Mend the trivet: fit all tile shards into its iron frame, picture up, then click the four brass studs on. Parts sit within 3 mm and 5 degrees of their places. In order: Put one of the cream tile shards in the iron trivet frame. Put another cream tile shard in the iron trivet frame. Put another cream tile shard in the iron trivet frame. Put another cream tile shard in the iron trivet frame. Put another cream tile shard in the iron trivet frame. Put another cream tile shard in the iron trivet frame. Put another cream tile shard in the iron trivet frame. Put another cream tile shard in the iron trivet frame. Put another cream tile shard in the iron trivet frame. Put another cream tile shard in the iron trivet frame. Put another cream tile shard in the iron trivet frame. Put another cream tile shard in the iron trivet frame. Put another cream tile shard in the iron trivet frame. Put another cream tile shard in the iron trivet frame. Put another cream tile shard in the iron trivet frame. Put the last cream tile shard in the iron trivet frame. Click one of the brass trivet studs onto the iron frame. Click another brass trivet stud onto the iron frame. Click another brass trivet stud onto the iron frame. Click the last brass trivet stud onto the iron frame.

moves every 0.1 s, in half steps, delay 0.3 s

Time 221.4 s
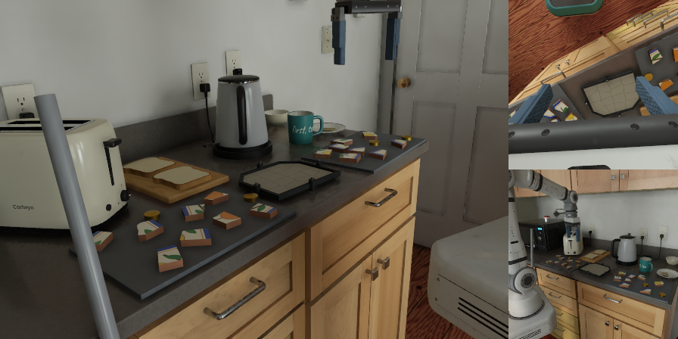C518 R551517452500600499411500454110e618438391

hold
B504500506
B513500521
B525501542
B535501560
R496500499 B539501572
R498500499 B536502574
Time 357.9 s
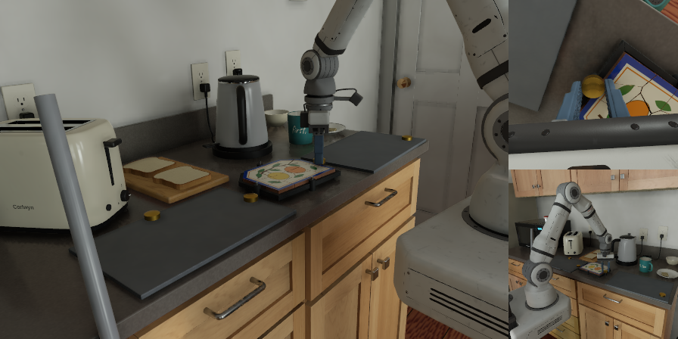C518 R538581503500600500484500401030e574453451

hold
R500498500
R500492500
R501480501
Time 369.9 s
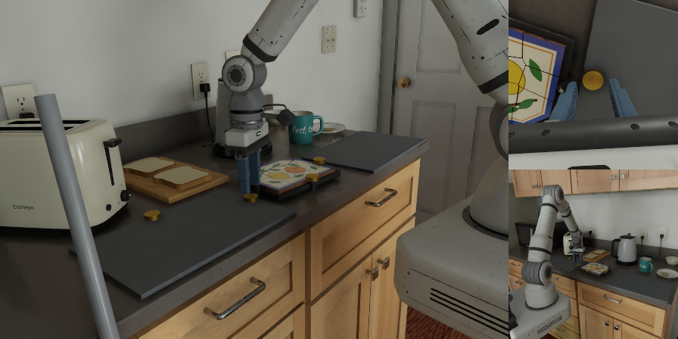C518 R495581457500600500459500409041e554455431

R500506500
hold
hold
R501500499500500500478
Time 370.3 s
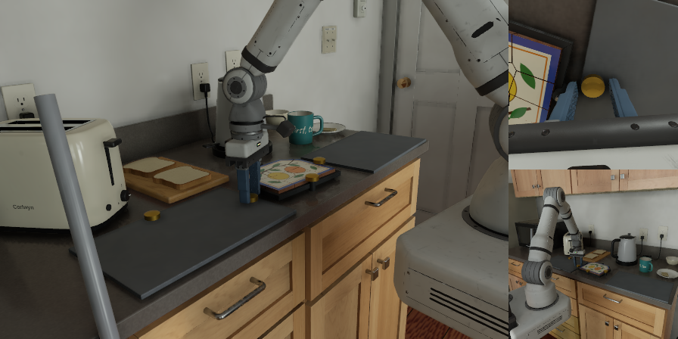C518 R495585457500600500459500409041e551456432

hold
hold
hold
R500498500
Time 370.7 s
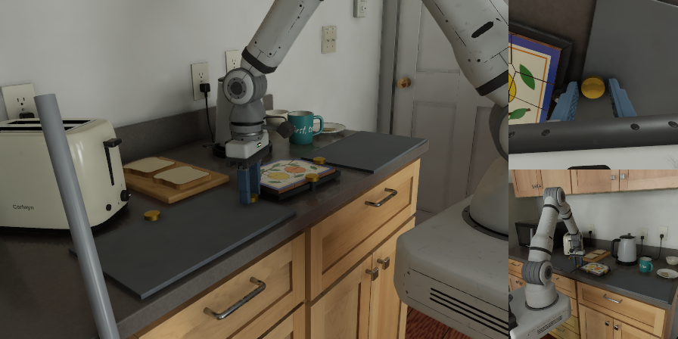C518 R495585457500600500459500409030e551456432

R500490500
R500478503
R502456504
R504442510500502500500
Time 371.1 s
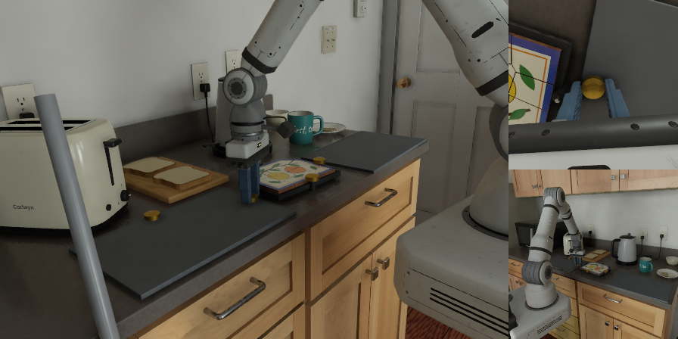C518 R495585457500600500459500409030e552456431

R508454521500506500500
R511478535500508500500
R512500542500510500500
R514510541500510500500
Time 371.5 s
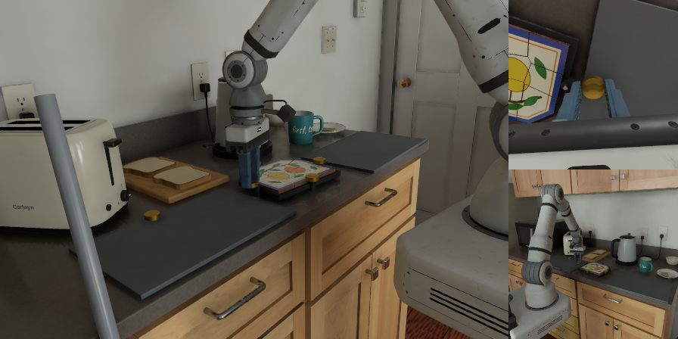C518 R496575459500600500457500410030e557453430

R511512529500508500500
R506508517
hold
hold
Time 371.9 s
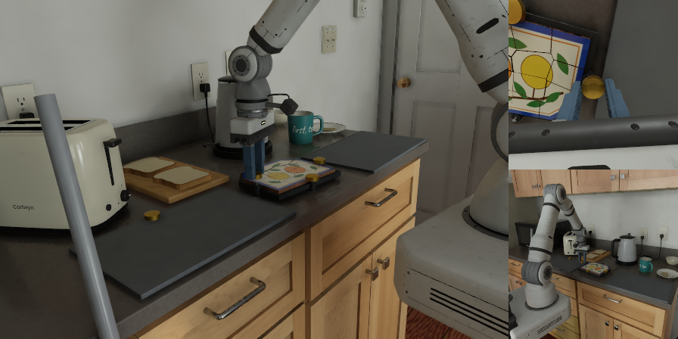C518 R498576467500600499452499412030e557454434

hold
hold
R500506500
R500512500
R500516500
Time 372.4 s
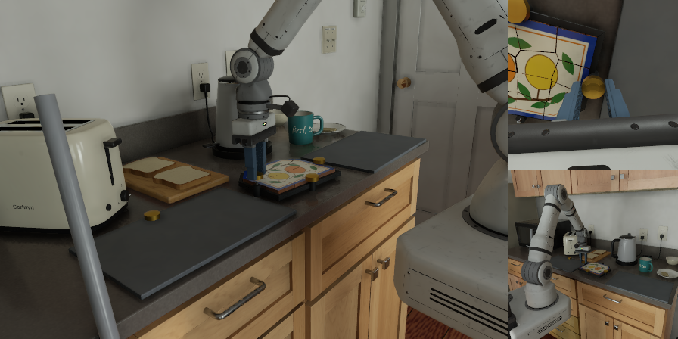C518 R498577468500600499451500413030e557454434

R500514500
R501514499
R501514499
R500512500
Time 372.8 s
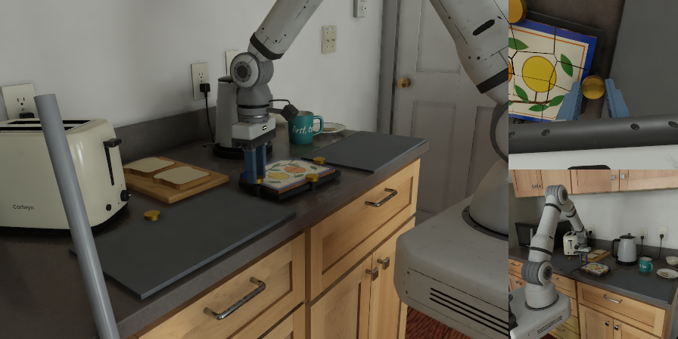C518 R498580468500600499451500413030e556455435

R500512500
R500514500
hold
R500510500
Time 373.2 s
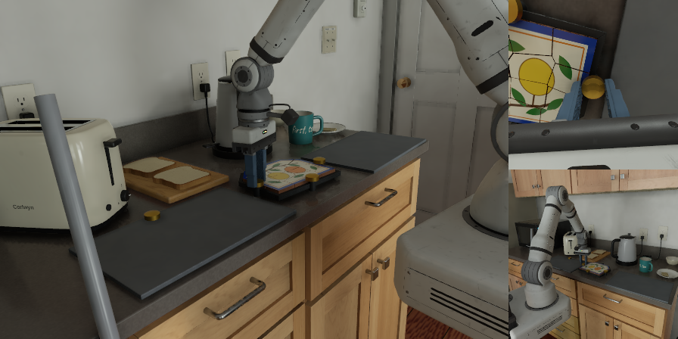C518 R498581468500600500451500413030e555455436

R500504500
R500498500
R500496500
R500494500
hold
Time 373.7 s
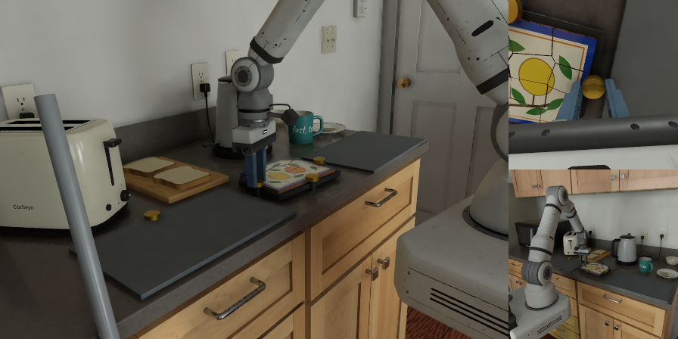C518 R498581468500600500451500413030e555455435

hold
R500498500
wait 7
R500500500500500500510
R500500500500500500504
hold
hold
R501498499
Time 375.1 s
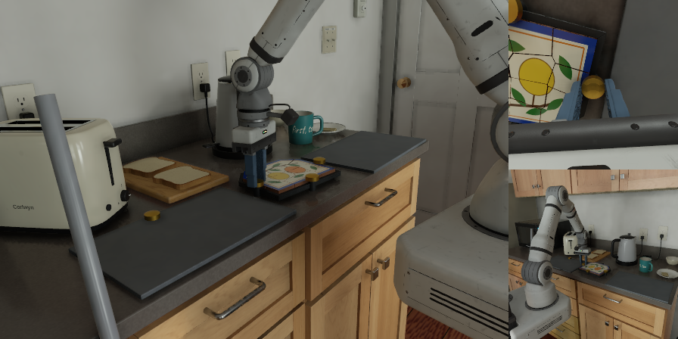C518 R498581468500600500451500413030e555455436

R501488499
R499476499
R490458496
R474450486500500500509
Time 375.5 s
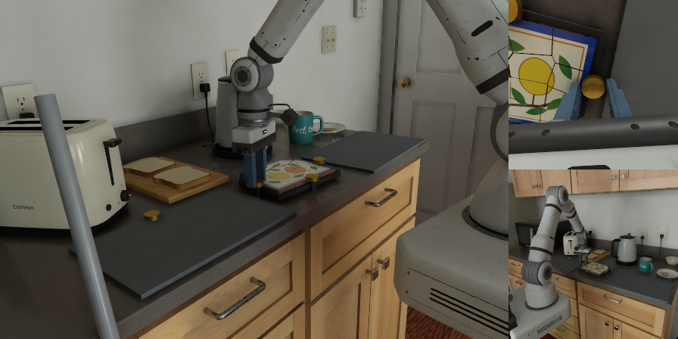C518 R498581468500600500451500413034e556455435

R443458467
R413474450500498500500
R388492437500496500500
R378500433500496500500
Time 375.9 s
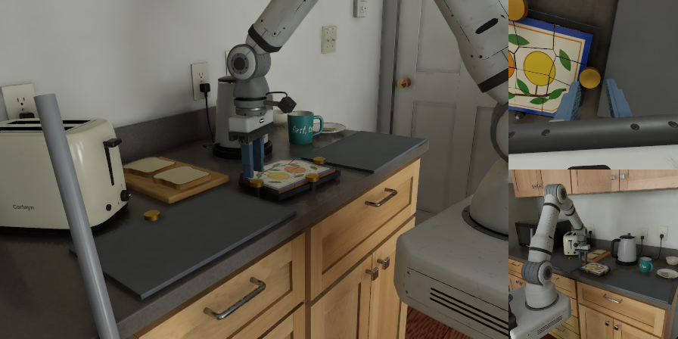C518 R495572466500600500451500413038e557453432

R375510431500496500500
R377520432500496500500
R384528436
R400528446499498501500
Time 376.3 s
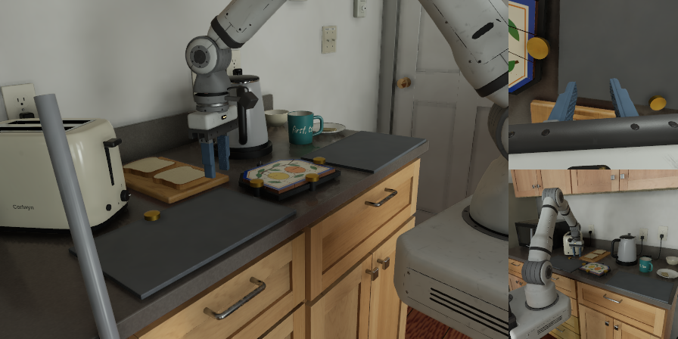C518 R472571454501600500453500412043e543461427

R431522462500498503500
R463514481
R487504493
hold
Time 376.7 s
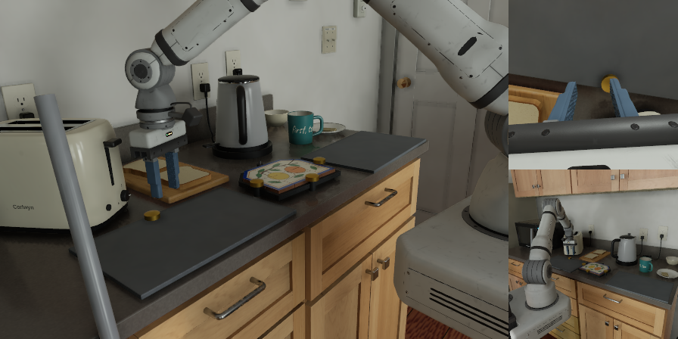C518 R450576441501600500455500411043e529474423

hold
hold
hold
R500514500
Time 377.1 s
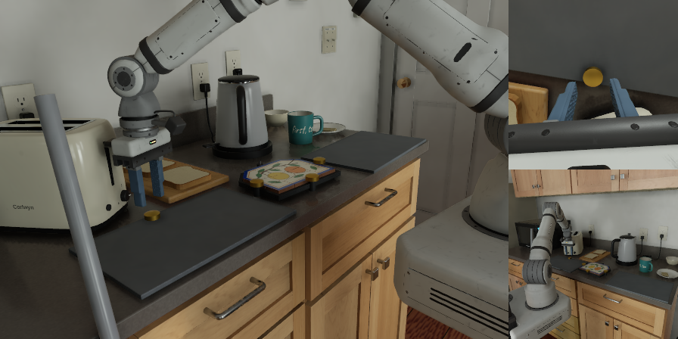C518 R447577440500600500456500410043e528475423

R500528500
R500536500
R500534500
R500524500
R500514500500500500477
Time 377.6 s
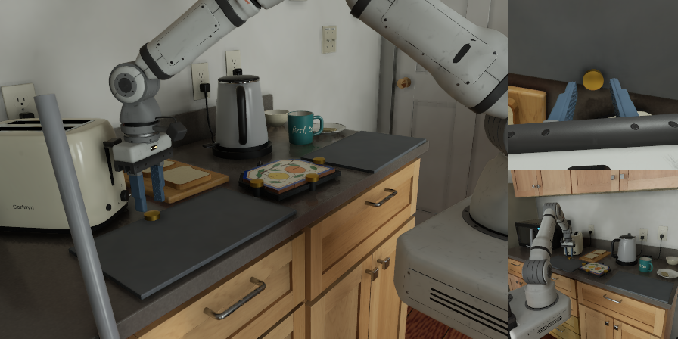C518 R447582440500600500455500410043e527477423

R500506500
hold
hold
hold
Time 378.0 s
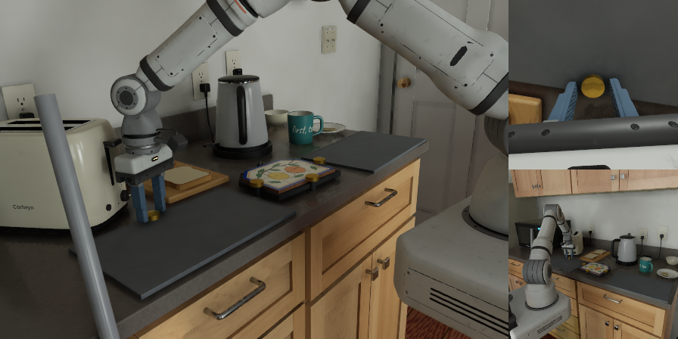C518 R447585440500600500455500410043e525478424

hold
hold
hold
hold
hold
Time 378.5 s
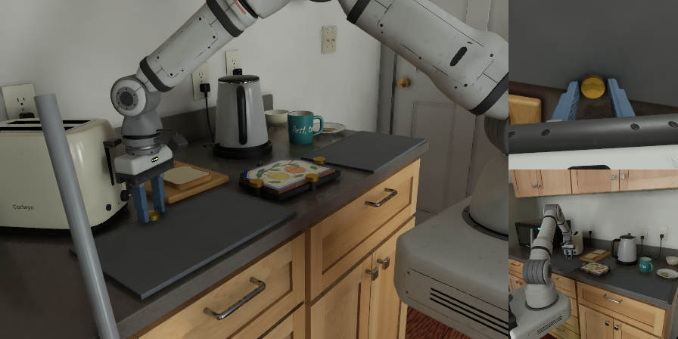C518 R447585440500600500455500410030e525478424

R500498500
R500488500
R501472501
R507442507
R517422519
R539428546
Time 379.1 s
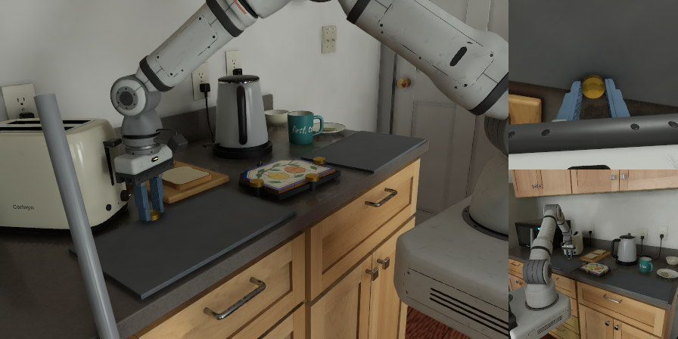C518 R447584440500600500455500410029e526477423

R562454571
R578478592
R586490601
R590494606500502500500
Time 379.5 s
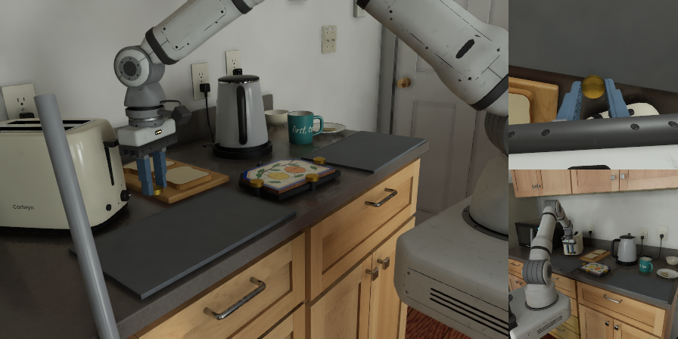C518 R452571446500600500456500410029e535469426

R591494604
R591496604501502499500
R589500604
R587512606
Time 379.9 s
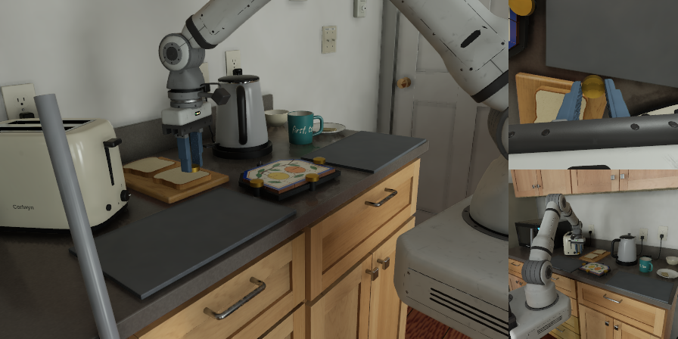C518 R470569467500600499455499411029e545462435

R584524606500502500500
R579534600
R566538591
R545530563
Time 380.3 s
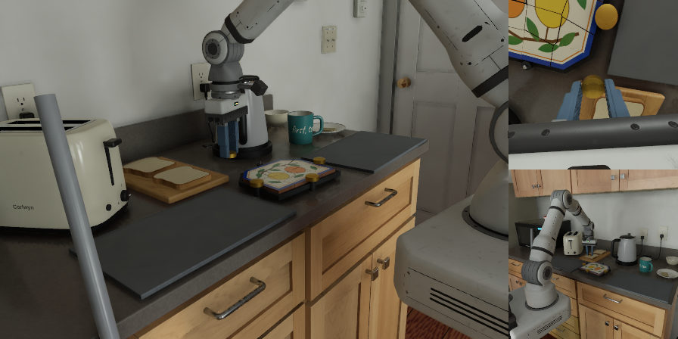C518 R488570488500600500454500411029e553460445

R525518535
R510508513501500499500
hold
hold
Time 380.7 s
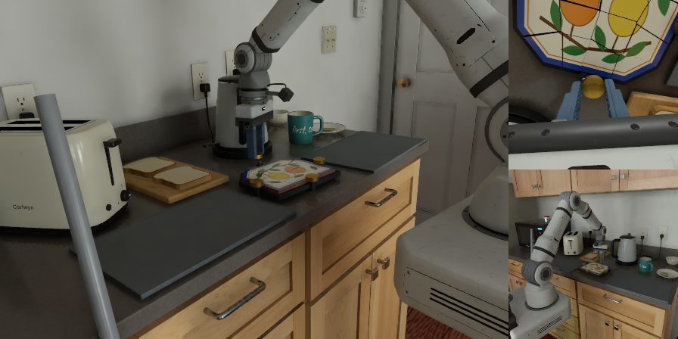C518 R500576504500600499454499411029e556463453

hold
hold
hold
R500504500
R500510500
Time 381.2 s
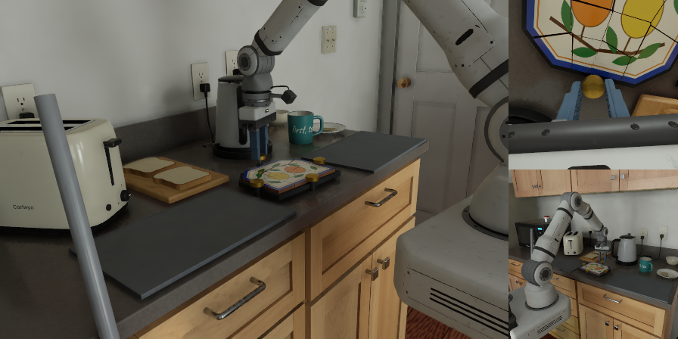C518 R501577505500600500454500411029e556463453

R500514500
R500514500
R500514500
R500514500
R500512500
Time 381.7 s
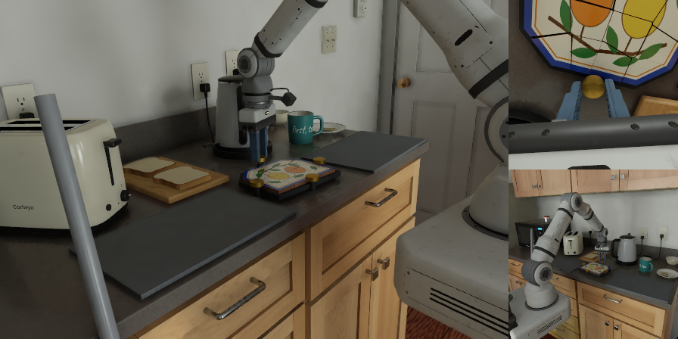C518 R501579505500600500454500411029e555464454

R500512500
R500514500
hold
R500510500
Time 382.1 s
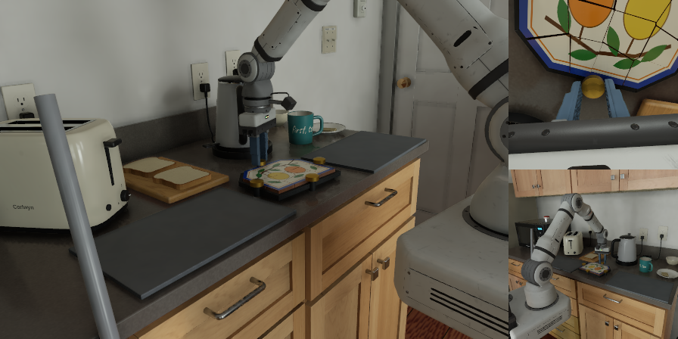C518 R501581505500600500454500411029e554465454

R500504500
R500500500
R500496500
hold
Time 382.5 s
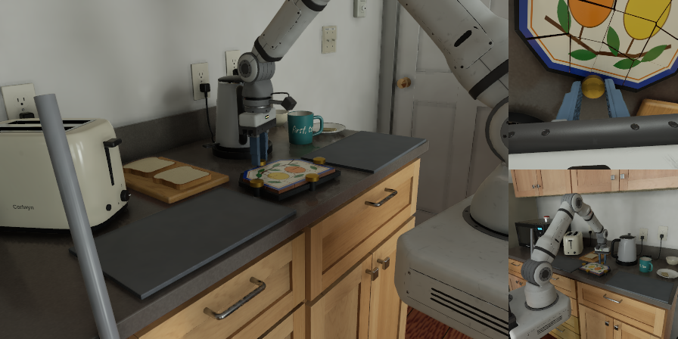C518 R501581505500600500454500411029e554465454

hold
R500496500500502500510
R500496500500502500504
R500496500500500500500
hold
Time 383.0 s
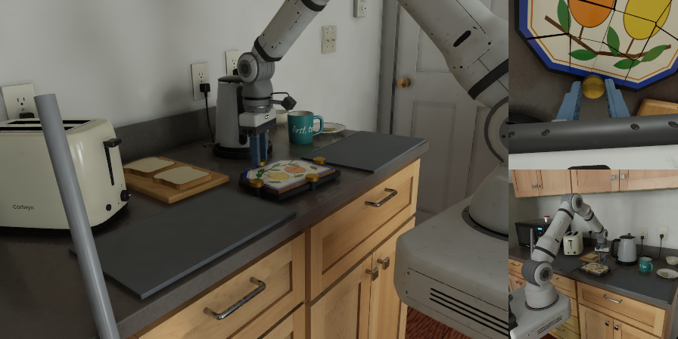C518 R501581505500600500453500412029e554465454

R500496500
R500490500
R503474497
R508456491
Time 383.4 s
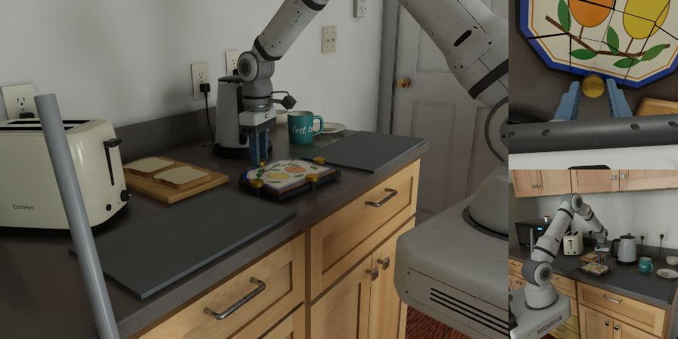C518 R501580505500600500453500412033e555464454

R524440478500500500540
R543430461500500500540
R558424448500502500540
R568424438500502500540
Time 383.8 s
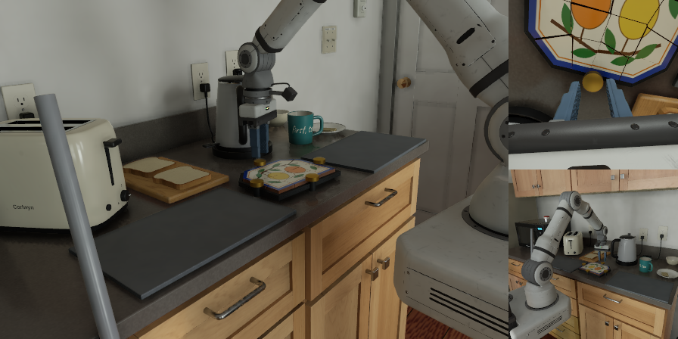C518 R503572503500600500453500412033e558460450

R569430436500502500540
R567436439499500499540
R553450454499500499540
R533468471499500499539
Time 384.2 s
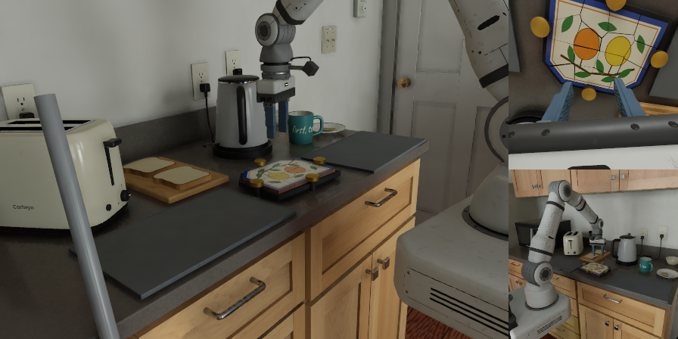C518 R515557491500600500452500412062e573448437

R515486487
R504496496
hold
hold
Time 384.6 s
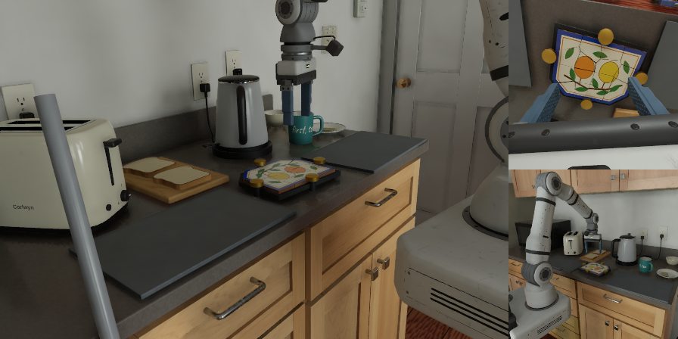C518 R523550484500600500452500412098e581443429

hold
hold
hold
hold
